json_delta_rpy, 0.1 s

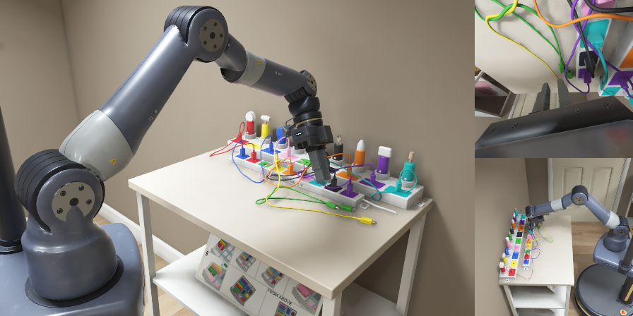R 620 120 82, 7 -51 -85, 84 49 -22, 18. Base. Camera 151 -653 481, 29 88 -37, 95 -31 0

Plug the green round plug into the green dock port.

{"arm": {"position": {"x": -0.1, "y": -10.2, "z": -8.7}, "rotation": {"roll": -2.1, "pitch": -0.8, "yaw": 1.7}}}
